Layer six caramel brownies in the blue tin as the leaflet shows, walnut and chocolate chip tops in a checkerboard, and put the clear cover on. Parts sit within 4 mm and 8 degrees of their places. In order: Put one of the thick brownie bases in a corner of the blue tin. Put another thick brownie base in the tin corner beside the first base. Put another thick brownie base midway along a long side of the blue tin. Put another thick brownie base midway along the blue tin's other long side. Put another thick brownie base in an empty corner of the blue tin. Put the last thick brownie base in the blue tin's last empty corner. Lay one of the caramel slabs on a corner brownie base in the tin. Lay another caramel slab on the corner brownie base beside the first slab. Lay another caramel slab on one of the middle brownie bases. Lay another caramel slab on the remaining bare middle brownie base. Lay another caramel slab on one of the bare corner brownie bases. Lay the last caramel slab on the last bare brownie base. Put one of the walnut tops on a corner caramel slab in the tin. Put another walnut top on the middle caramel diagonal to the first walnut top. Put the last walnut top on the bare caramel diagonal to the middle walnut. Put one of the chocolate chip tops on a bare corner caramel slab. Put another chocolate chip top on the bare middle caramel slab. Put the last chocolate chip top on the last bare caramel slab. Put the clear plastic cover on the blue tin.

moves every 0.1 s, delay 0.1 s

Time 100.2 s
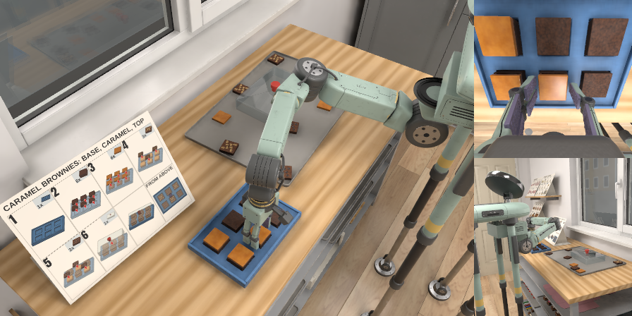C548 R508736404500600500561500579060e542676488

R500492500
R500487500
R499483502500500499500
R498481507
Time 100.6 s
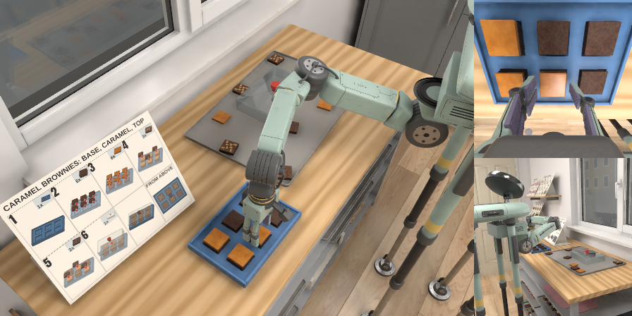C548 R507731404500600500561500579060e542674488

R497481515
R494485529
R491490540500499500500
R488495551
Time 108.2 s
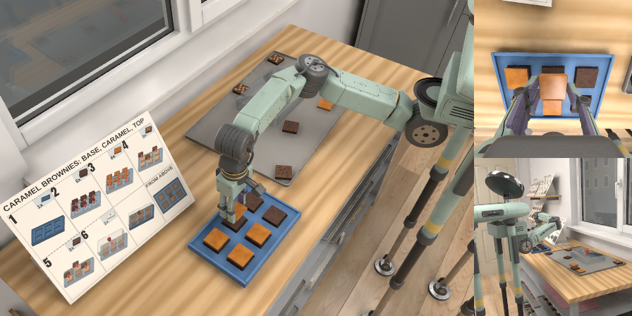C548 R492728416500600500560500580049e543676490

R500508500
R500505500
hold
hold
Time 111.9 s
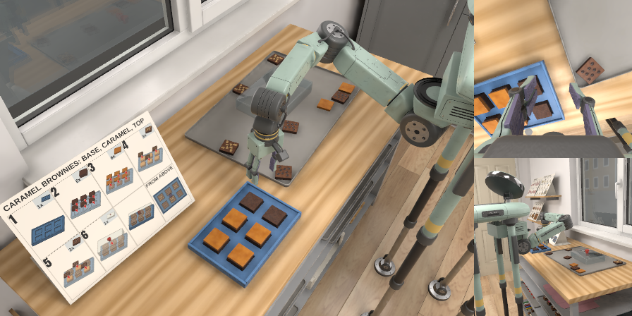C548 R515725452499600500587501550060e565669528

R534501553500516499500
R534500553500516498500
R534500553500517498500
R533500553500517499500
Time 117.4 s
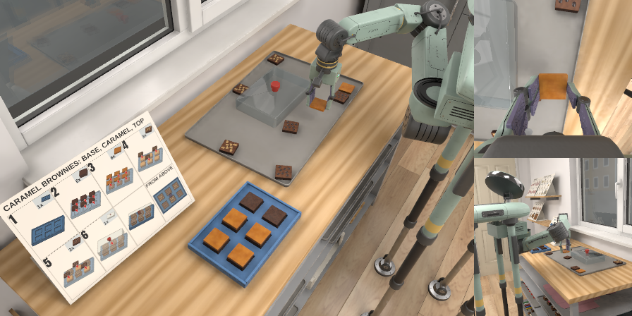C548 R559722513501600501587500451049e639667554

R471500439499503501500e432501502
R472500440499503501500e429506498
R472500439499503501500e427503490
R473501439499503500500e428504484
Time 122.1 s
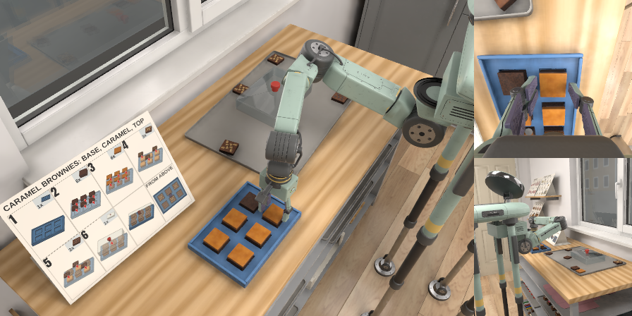C548 R519732420500600500578500438057e549672506

R505482515
R508485529500499500500
R512490540
R515495551500499500500
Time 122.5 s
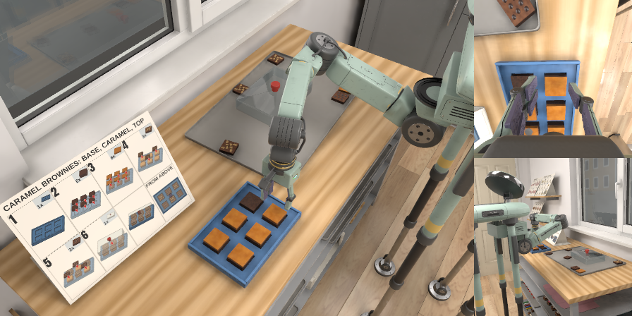C548 R522725429500600500579500438057e555669516

R518498556500499499500
R520500559501498499500
R521501561501498499500
R522501559500498499500e546514544
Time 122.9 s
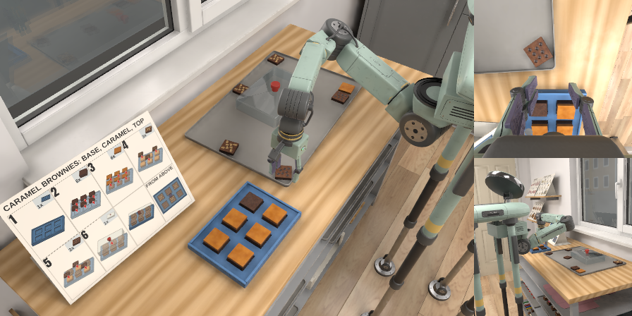C548 R530724452499600500580500440057e572671536

R523500560e550516541
R524500560501498499500
R524500558
R525501558501498500500e564504526
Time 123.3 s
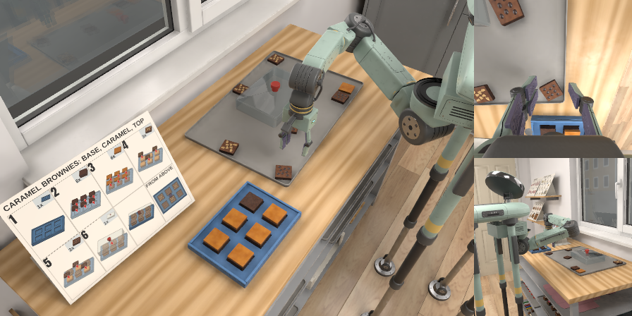C548 R540724477500600500581500442057e595678552

R527501559e569500520
R529500557500498499500e570500514
R530500557e571497507
R531500556501498499500e568502503
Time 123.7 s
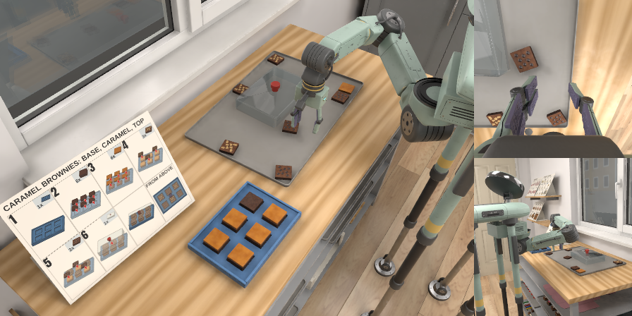C548 R551725501499600499583500444057e625678558

R533500554e568498496
R533500552501498499500e562501492
R534500552e560499487
R535500553500499500500e557498482
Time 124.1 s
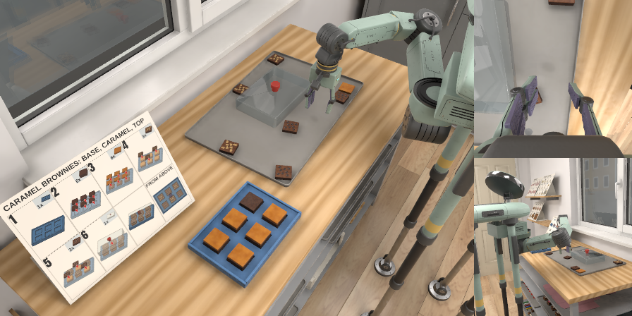C548 R565724524500600500584500446057e652679555

R536500552500499500500e552501481
R537500551501498499500e546495478
R537500550501498499500e539497479
R537499548e533502481
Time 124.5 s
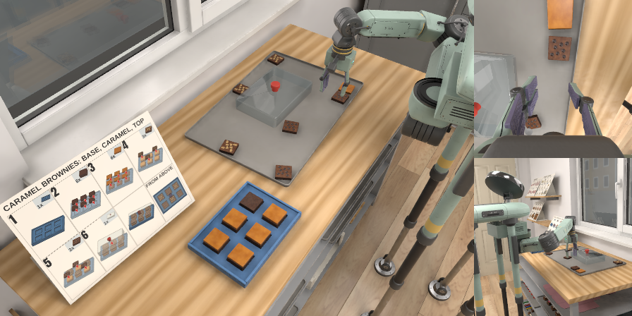C548 R581725546500600500585500448057e672678546

R535501545500499500500e528496480
R528504536e519493484
R522506528501499499500
R513510517
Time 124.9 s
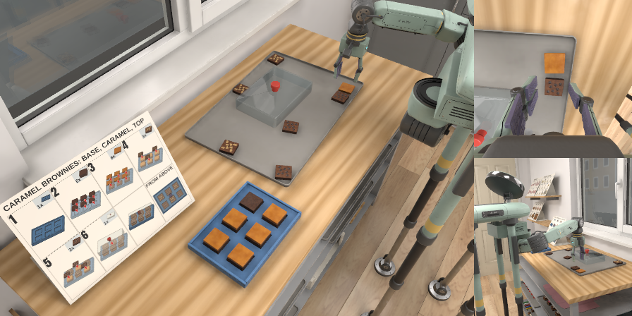C548 R595725563500600499586500449057e682678539

R505513508
R501513503
R500510500
R500507500
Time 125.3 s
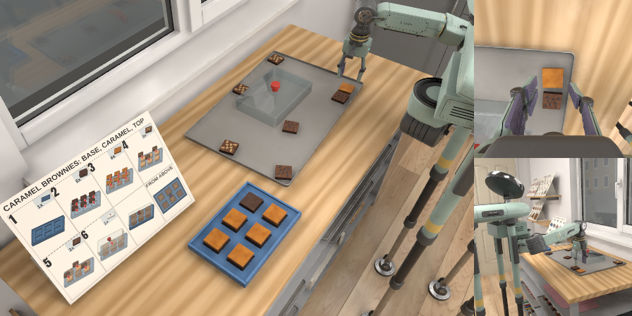C548 R597730566500600500586499450057e683681539

R500504500
hold
R500501499
hold
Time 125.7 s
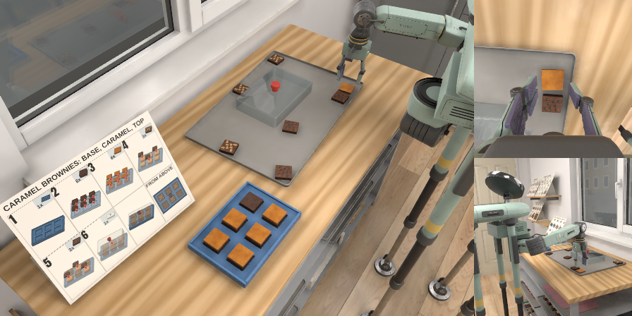C548 R597732566500600500586500450057e683681539

hold
R498506500500500501500
R497513500
R498518500
R499518500
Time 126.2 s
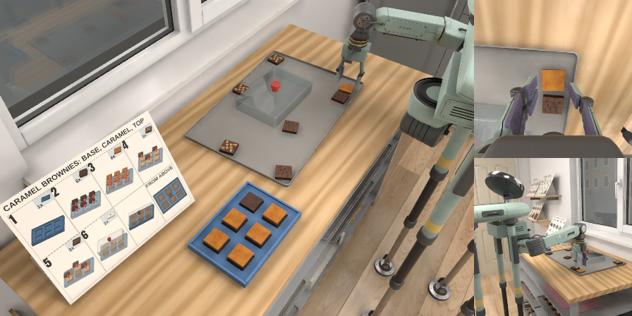C548 R597736566500600500586500450057e683684540

R500514500
R500511501
R500506500
R500503500
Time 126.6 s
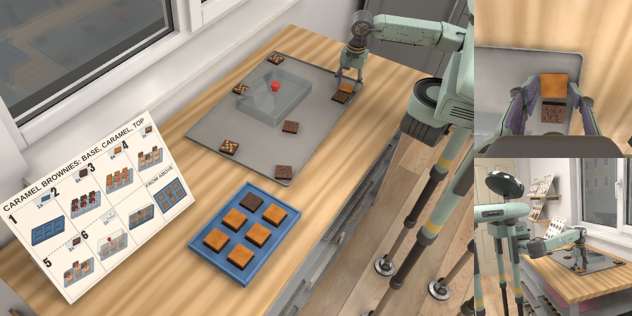C548 R596741566500600500586500450057e683686540

R500502500
hold
R500500500
R500499500500499500489
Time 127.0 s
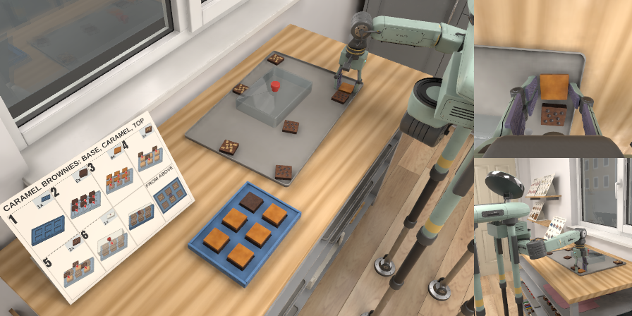C548 R596742566500600500586500450057e683687540

hold
hold
hold
hold
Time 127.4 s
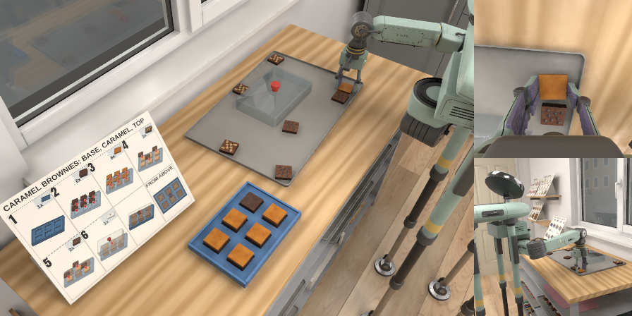C548 R596742566500600500587500450050e683687540

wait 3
R500495500
R500487500
R500478500
R499472498
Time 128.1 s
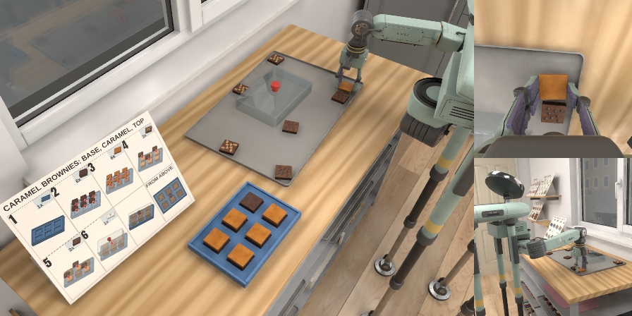C548 R596737566499600500587500450049e683684540

R495469493
R490469486500501499500
R482475474
R475483464500501500500
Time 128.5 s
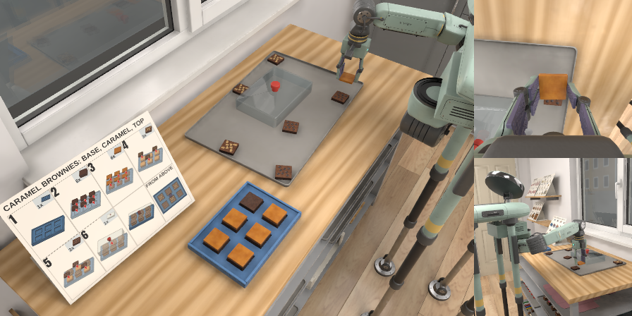C548 R593725562500600500586500449049e679677540

R469491454
R464497448499501500500
R461500444499502500500e464479513
R462501445e458489517
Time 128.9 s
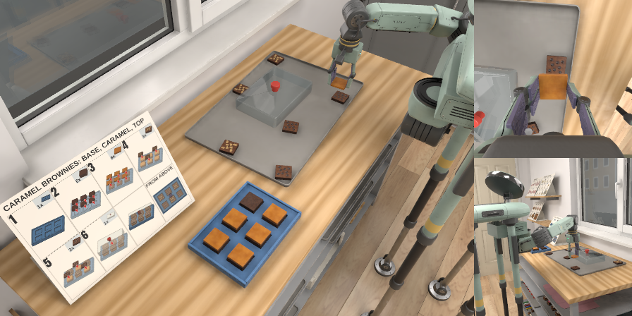C548 R580722542501600501586500448049e667669545

R463500445499502501500e451497519
R461500444e444497518
R461500445499502501500e436499516
R462500444e429506514
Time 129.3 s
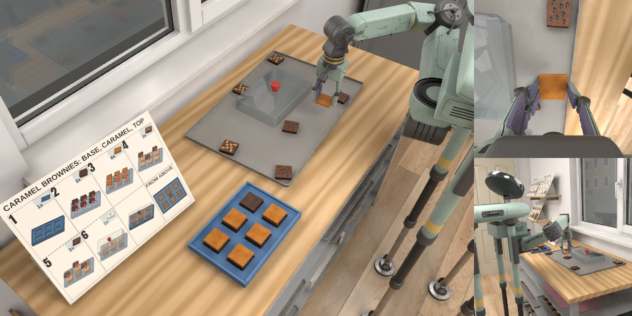C548 R564722519500600501584500446049e644667553

R461500443e425505508
R461501445500502501500e424504500
R461500444e422503492
R461500444499502501500e428497484
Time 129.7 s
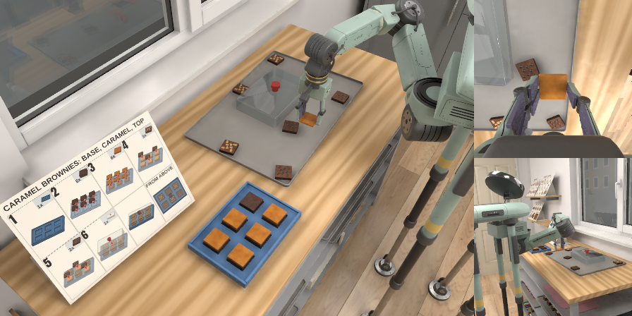C548 R548722496500600501583500444049e612668553

R461500444e428502478
R461500444499502501500e430506473
R461500445
R461500445500502501500
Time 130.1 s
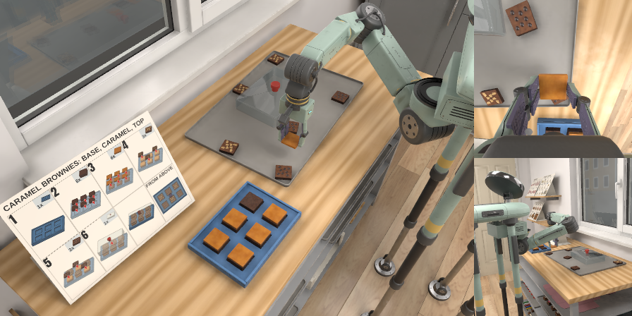C548 R531722472501600500582500442049e582668542

R461500446e447500458
R460500444500501501500e445512454
R462500446499502501500e452514454
R465501451e463505454
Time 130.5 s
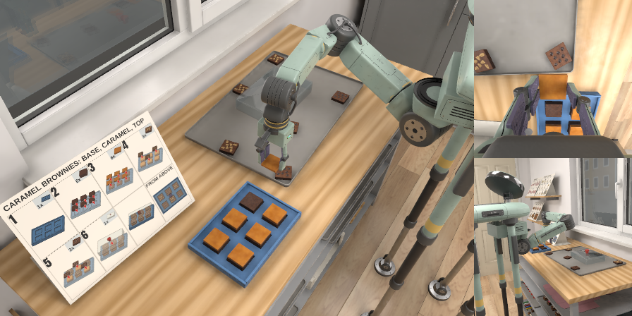C548 R515722449501600500580500441049e560670523

R471503460e474502462
R478506471500501501500
R486510483
R492513492
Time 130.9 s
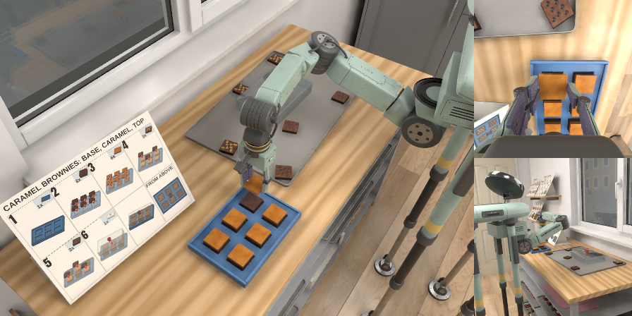C548 R505724433501600500579500439049e551672509

R496513498
R499511501
R500507501
R500505501
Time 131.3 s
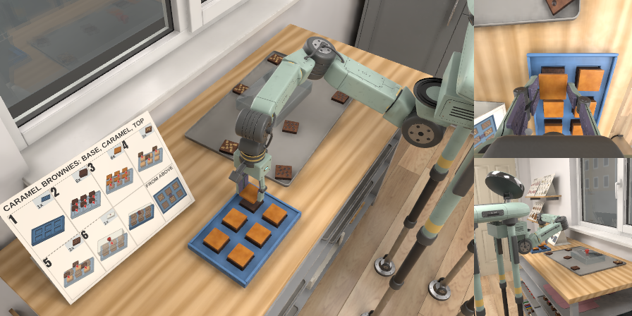C548 R503729432500600500579500439049e550674509

hold
hold
hold
R500504500
